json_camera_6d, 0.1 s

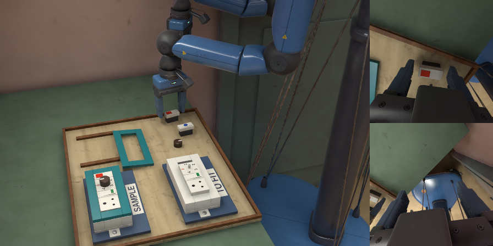R -12 -242 1517, 0 84 55, 34 -52 79, 94. L -44 -40 1394, 0 84 55, 89 -25 38, 64. Base. Camera 775, 0 -84 -55
{"right": {"position": [-0.012, -0.242, 1.517], "rotation": [-0.941, -0.183, 0.284, 0.338, -0.515, 0.788], "gripper": 0.094}, "left": {"position": [-0.044, -0.040, 1.394], "rotation": [-0.453, -0.486, 0.748, 0.892, -0.248, 0.379], "gripper": 0.064}, "base": [0.000, 0.000, 0.000]}

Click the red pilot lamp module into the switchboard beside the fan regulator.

{"right": {"position": [-0.012, -0.242, 1.517], "rotation": [-0.941, -0.183, 0.284, 0.338, -0.515, 0.788], "gripper": 0.094}, "left": {"position": [-0.044, -0.040, 1.394], "rotation": [-0.451, -0.487, 0.748, 0.893, -0.247, 0.377], "gripper": 0.028}, "base": [0.000, 0.000, 0.000]}
